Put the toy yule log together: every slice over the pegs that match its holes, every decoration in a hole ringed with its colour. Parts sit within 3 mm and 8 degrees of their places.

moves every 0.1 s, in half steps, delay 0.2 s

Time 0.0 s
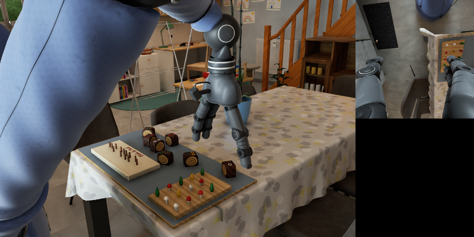C520 R523581421499600500452499588152t500408677i515590678m485590678e492485315

R496498501
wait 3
Re507498496
hold
Re509494496
R498500500e511496496
Re513492495
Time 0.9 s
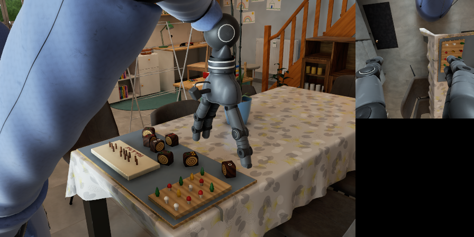C520 R523581421499600500452499588152t500408677i515590678m485590678e493483315

Re513494495
Re511490496
Re513490495
Re515488495
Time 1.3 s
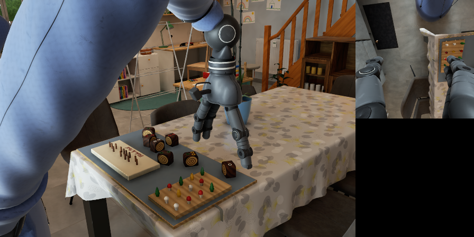C520 R523581421499600500452499588152t500408677i515590678m485590678e495481315

Re516488497
Re518486496
Re518486496
Re518484496
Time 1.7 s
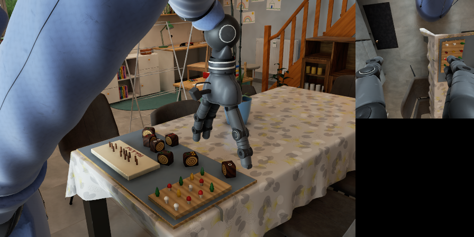C520 R523581421499600500452500588152t500408677i515590678m485590678e497477315

Re518482498
Re520480498
R498498500e520482498
Re520482498
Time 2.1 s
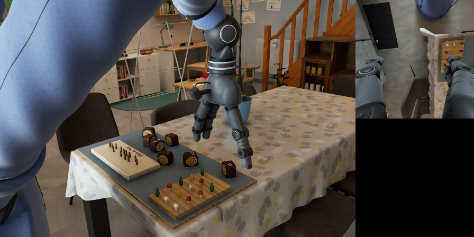C520 R523581421499600500452500588152t500408677i515590678m485590678e501472315

Re520482500
Re520480500
R497498503e522480499
Re522480499
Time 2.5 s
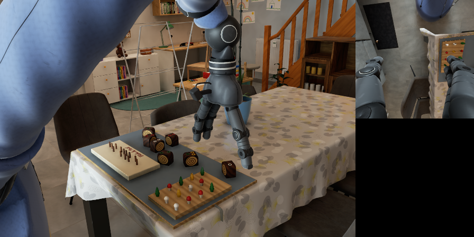C520 R523581421499600500452500588152t500408677i515590678m485590678e504467316

Re520480500
Re520482500
Re520482500
Re521482502
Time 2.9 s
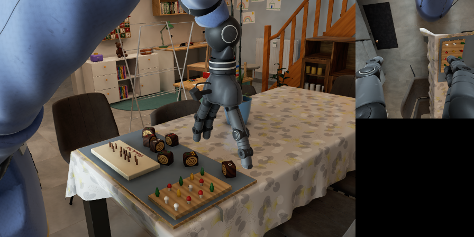C520 R523582421499600500452500588152t500408677i515590678m485590678e508462318

Re521480502
Re521480502
Re521480504
Re521480504
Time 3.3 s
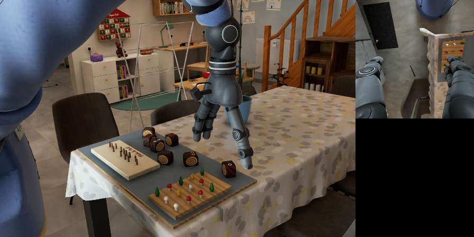C520 R523582421499600500452500588152t500408677i515590678m485590678e512457319

Re521480504
R498498500e521480504
Re521482504
Re519482504
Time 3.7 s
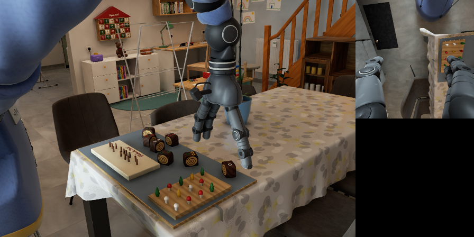C520 R523582421499600500452500588152t500408677i515590678m485590678e516451322

Re519482504
Re520482506
Re519484504
Re519486504
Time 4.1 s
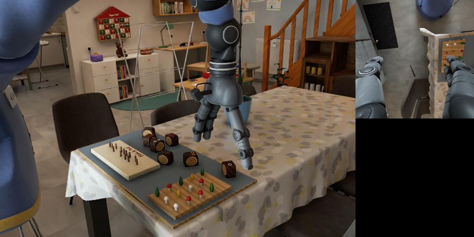C520 R523582421499600500452499588152t500408677i515590678m485590678e520447324

Re519484504
R498496500e520484506
Re520484506
Re520484506
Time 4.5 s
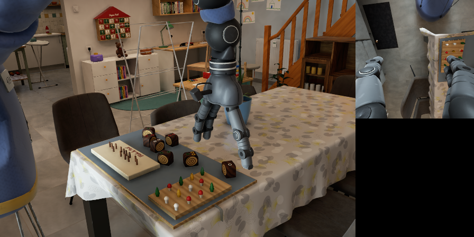C520 R523582421499600500453499588152t500408677i515590678m485590678e524442326

Re518482508
Re518484508
Re516488507
R496496501e515490505
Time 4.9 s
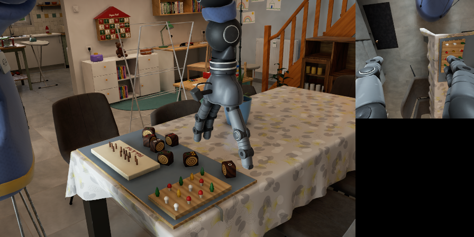C520 R523582421499600500453499588152t500408677i515590678m485590678e528437330

Re513492503
Re513492503
Re511494502
Re509494502
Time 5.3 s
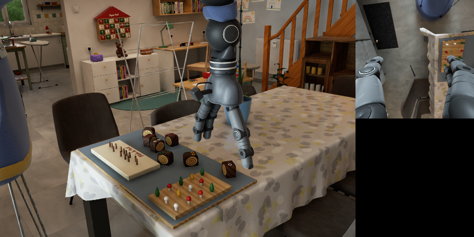C520 R523582421499600500453499588152t500408677i515590678m485590678e531435332

Re509496502
Re508496500
Re508496500
hold
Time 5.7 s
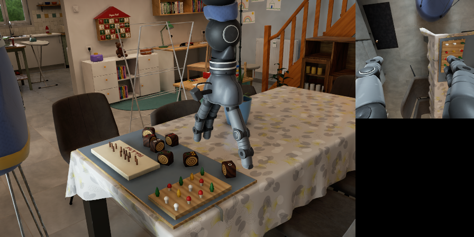C520 R523581421499600500453499588152t500408677i515590678m485590678e533432333

Re506500499
R496496501
Re503498497
hold
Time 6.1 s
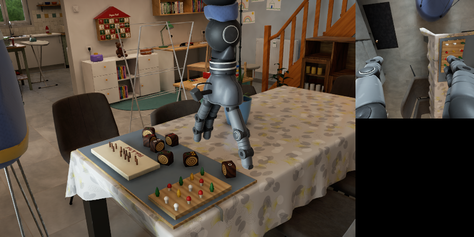C520 R523581421499600500453499588152t500408677i515590678m485590678e534431334

hold
hold
hold
B500500501
B500500507
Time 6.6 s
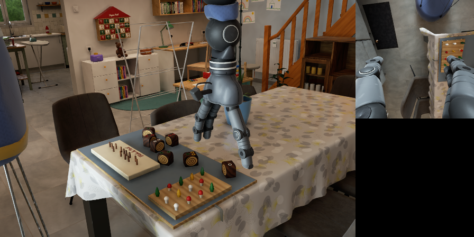C520 R523581421499600500453499588152t500408677i515590678m485590678e534431334

B500500518
B500500531
B500500543
B500500554
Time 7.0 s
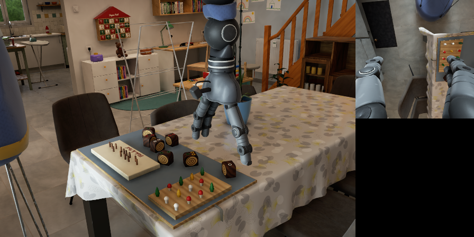C520 R522581429499600500448499586152t500408677i515590678m485590678e537431343

B500500564
B500500571
B500500577
B500500580
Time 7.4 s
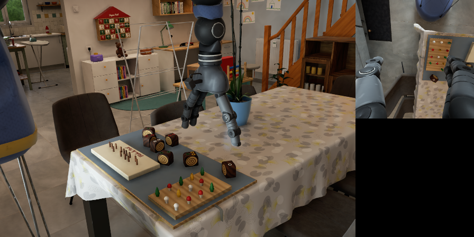C520 R516581456499600500434499575152t500408677i515590678m485590678e546431374

B500500580
B500500579
B500500576
B500500570
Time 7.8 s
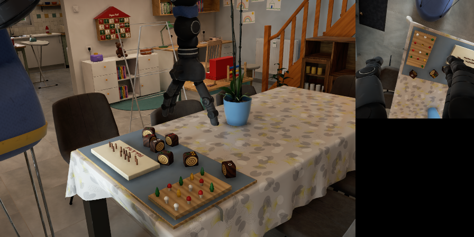C520 R501581489499600499419499558152t500408677i515590678m485590678e549431416

B500500561
B500500552
B500500541
B500500529
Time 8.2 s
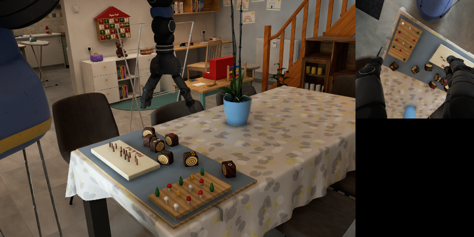C520 R484581513499600499409500542152t500408677i515590678m485590678e545431449

B500500516
hold
hold
hold
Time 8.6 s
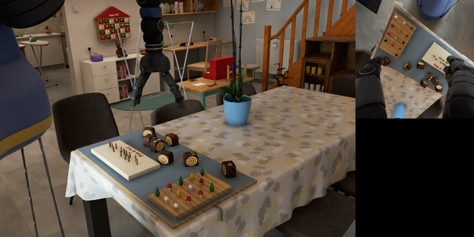C520 R478581519499600499407500537152t500408677i515590678m485590678e542431459

hold
hold
R515502503500506500500t500508500i500492500m500492500e523530481
R534510505500512500500t500512500i500488500m500488500e540558465
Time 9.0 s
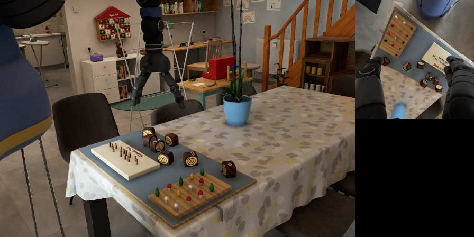C520 R478581519499600499407499537152t500408677i515590678m485590678e542431460

R548526506500516500500t500511500i500489500m500489500e552588458
R555542507500518500500t500509499i500490499m500490499e549598463
R555550509500522500500t500506500i500489500m500489500e547606463
R553550509502524498500t500506500i500489500m500489500e541606463
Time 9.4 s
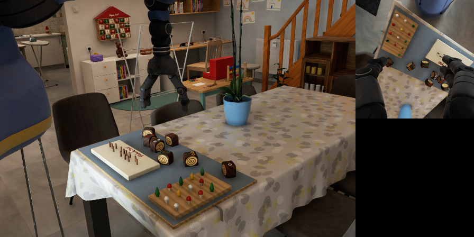C520 R488586521499600499412499547131t500422677i515576678m485576678e551446452

R551548510502526498500t500506500i500488500m500488500e535604462
R553548509502526498500t500507500i500489500m500489500e527586466
R553548509502526498500t500508500i500489500m500489500e517558476
R555550509502526498500t500508500i500488500m500488500e509536486
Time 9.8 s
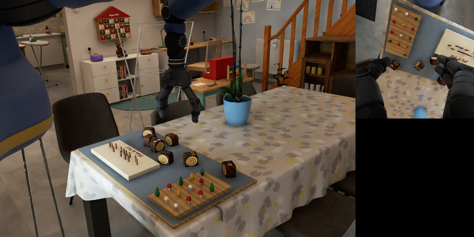C520 R500597523499600499421500562108t500430677i515561678m485561678e558465446

R553550509502526500500t500509500i500490500m500490500
R553548509502528500500t500509500i500495500m500495500
R555548509502528498500t500509500i500497500m500497500
R555548509502528498500t500509500e507544486
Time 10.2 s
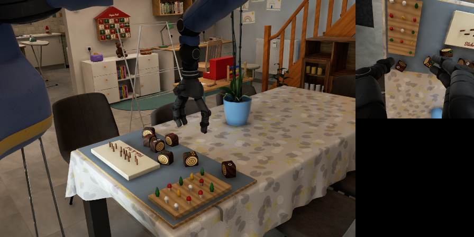C520 R512609525499600499435500576086t500441677i515549678m485549678e560472443

R555548511502526500500t500499500i500497500m500497500e507556484
R553548509502526500500t500506499i500492499m500492499e507550484
R555548509502526498500t500501500i500499500m500499500
R553548509502526498500t500509499i500496499m500496499
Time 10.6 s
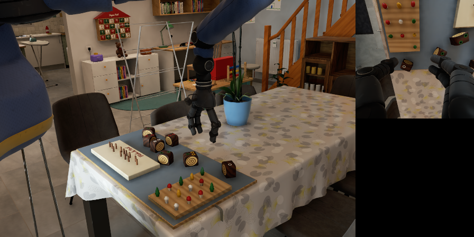C520 R524619527499600499451500587076t500447677i515546678m485546678e562481441

R553548509502526498500t500502500i500504500m500504500
R553548509502524500500i500503500m500503500
R553550509502522500500
R551550508502520498500e496528511
